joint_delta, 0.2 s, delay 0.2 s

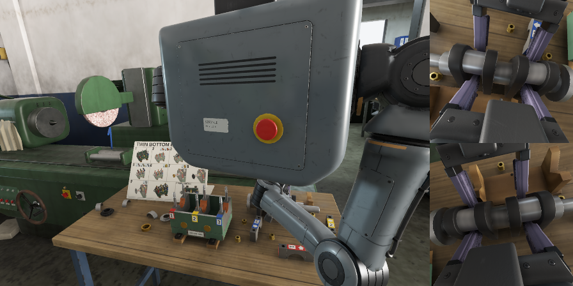R joints -12 -6 -53 101 54 -47 -23, 371 63 859, 61 15 -78, 24 -97 0, 80. L joints 77 2 -125 50 -71 45 -28, 423 77 859, -59 -15 -80, -25 97 0, 80. Torso joints 510. Base. Camera -423 -168 1370, 81 51 -28, 52 -85 -5

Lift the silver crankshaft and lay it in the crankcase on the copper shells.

R502499501501498498499454 L502496495494499503496463
